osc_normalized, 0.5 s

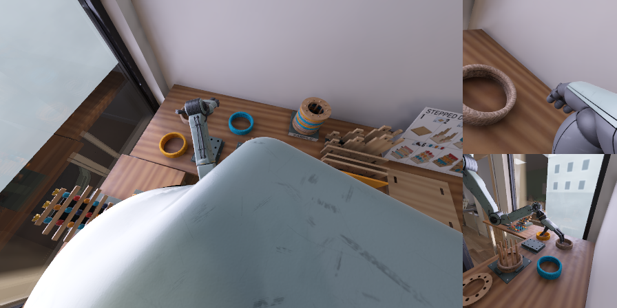R 488 -470 931, -1 -2 -100, 35 -94 1, 115, tips 20 -36 133, 27 147 134, 5 148 134, -16 148 130. Base. Head -57 64. Camera 63 -52 1672, 24 -37 -90, -84 -54 0

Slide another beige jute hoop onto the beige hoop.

[0.673, -0.104, -0.197, 0.012, -0.006, 0.024, -1.00, 0.000, 0.000, 0.000, 0.000, 0.000, 0.000, 0.000, 0.000, 0.000, 0.000, 0.000, 0.000, 0.000, 0.000, 0.000, 0.000, 0.000]
